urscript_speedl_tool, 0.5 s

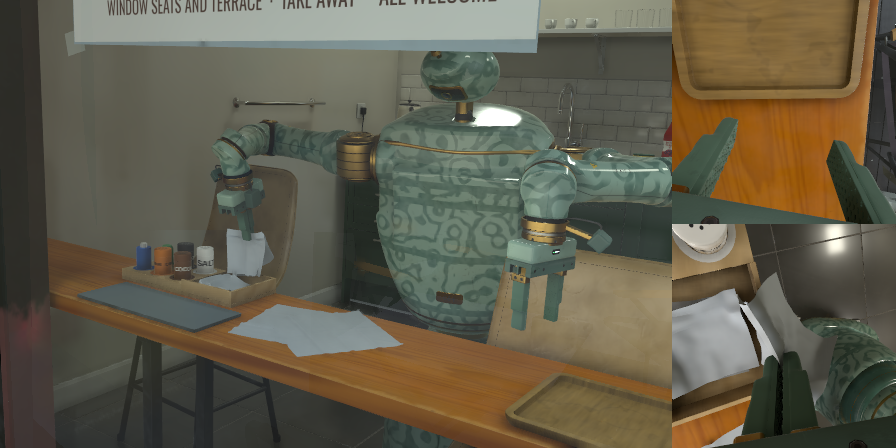R -191 344 1631, 15 96 23, 53 -28 80, 2. L 315 333 1045, -1 100 0, -78 -1 -62, 70. Base. Camera 474, 1 19 98, 100 -4 0

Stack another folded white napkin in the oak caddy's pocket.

speedl(in_tool([0.001, -0.024, 0.029, 0.00, 0.00, 0.00]), a=5) # right
rq_move(255) # right
speedl(in_tool([0.000, 0.000, 0.000, 0.00, 0.00, 0.00]), a=5) # left
rq_move(93) # left
set_base([0.000, 0.000, 0.000])
